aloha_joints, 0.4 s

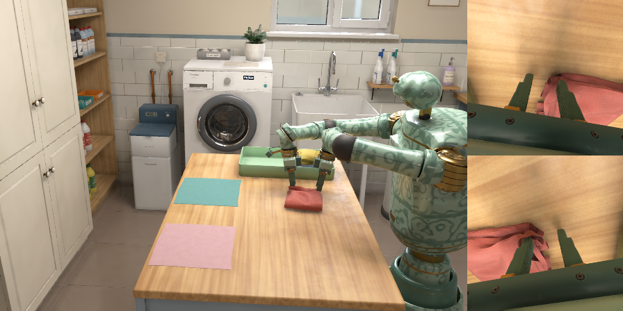R joints 86 30 -72 87 130 -124 -78, 528 -144 33, -16 10 -98, -8 -99 -8, 38. L joints 109 -14 -103 84 119 -97 122, 422 -131 33, 17 6 -98, 10 99 7, 38. Torso joints 250. Base. Camera 668 1492 778, 6 -93 -36, -100 -7 1
[1.902, -0.241, -1.790, 1.469, 2.070, -1.696, 2.126, 0.34, 1.500, 0.532, -1.258, 1.513, 2.272, -2.164, -1.354, 0.35, 0.250, 0.000, 0.000, 0.000]

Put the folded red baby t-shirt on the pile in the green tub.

[1.921, -0.261, -1.729, 1.436, 2.071, -1.671, 2.112, 0.34, 1.593, 0.576, -1.319, 1.537, 2.375, -2.246, -1.294, 0.35, 0.250, 0.000, 0.000, 0.000]
